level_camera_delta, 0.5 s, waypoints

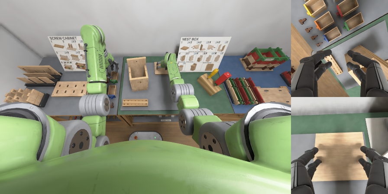R 176 727 664, 0 85 53, 100 0 0, 108, tips 18 -62 146, 18 62 147, -18 62 147, -18 -62 147. L -230 528 426, 1 100 0, 50 0 87, 39, tips 18 28 146, 18 -28 146, -18 -28 147, -18 28 147. Base. Head 0 65. Camera 787, 0 91 42, 100 0 0

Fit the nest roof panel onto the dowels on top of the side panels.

R501510499500499500501t500500500i500500500m500500500r500500500 L500501500500500500501t500500500i500500500m500500500r500500500 B500500500
